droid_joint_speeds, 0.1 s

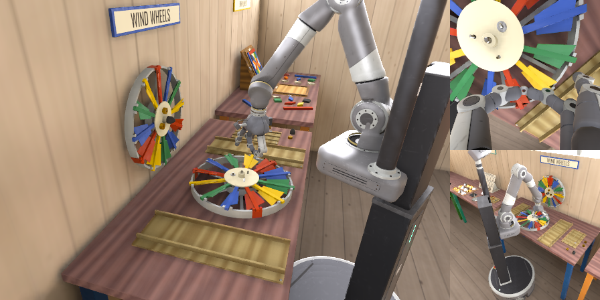R joints -3 20 21 131 -27 34 52, 442 145 914, 6 -1 -100, 92 -38 6, 9, tips 0 -19 158, 30 100 174, 0 14 160, -30 101 173. Torso joints 769. Base. Camera -291 1059 1520, 63 -63 -46, -70 -71 2

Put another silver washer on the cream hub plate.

[-0.51, 0.06, 0.06, 0.02, -0.22, -0.07, 0.30, 1.00, 0.000, 0.000, 0.000, 0.000, 0.000, 0.000, 0.000, 0.000, 0.000, 0.000, 0.000, 0.000, 0.000, 0.000, 0.000, 0.00]
